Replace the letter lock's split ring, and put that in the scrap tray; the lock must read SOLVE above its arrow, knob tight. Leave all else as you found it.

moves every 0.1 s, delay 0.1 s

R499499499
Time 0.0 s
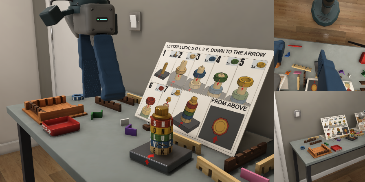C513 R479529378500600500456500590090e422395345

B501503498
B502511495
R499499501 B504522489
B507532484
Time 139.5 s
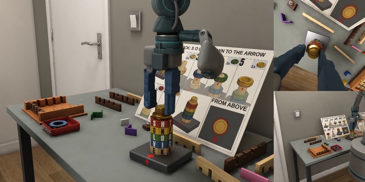C513 R518550416500600500580499440042e449419410

R502499508500447500500
R500499509500446500500
R498499509500445500500
R496498509500445500500
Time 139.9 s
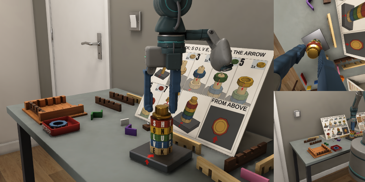C513 R519550420501600500599500515042e449420411

R494498508501445501500
R493499507501445501500
R492499505500445500500
R491499504500446500500
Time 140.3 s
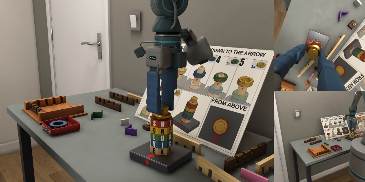C513 R517550423500600500555500583042e448420413

R490498502500446501500
R490498500501445501500
R490499499501445501500
R491499497500446501500
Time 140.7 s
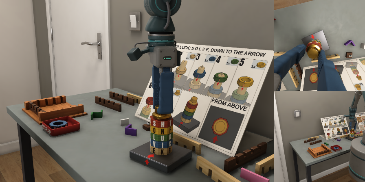C513 R513550424500600501476499597042e447418413

R492499495500445500500
R492499493500445500500
R494498492500446501500
R496498491500446501500
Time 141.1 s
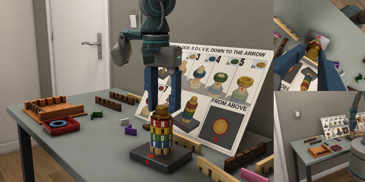C513 R510550422500600500412500548042e445416412

R498499491500445501500
R499499490500445500500
R501499491500445500500
R503499492499445500500
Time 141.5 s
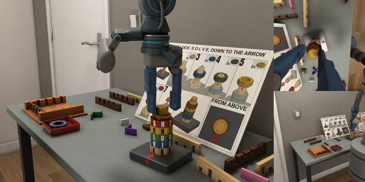C513 R510550418500600501405500467042e445416410

R505499494499449500500
R506499497500456500500
R504500500500469500460
R502499501500486500460
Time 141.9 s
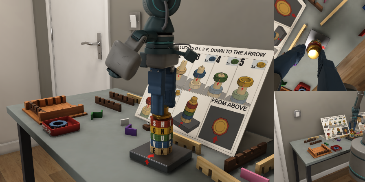C513 R512550416499600500450500413042e446417409

R500499500499497500460
R499499500500500499462
R499499500500501499500
hold
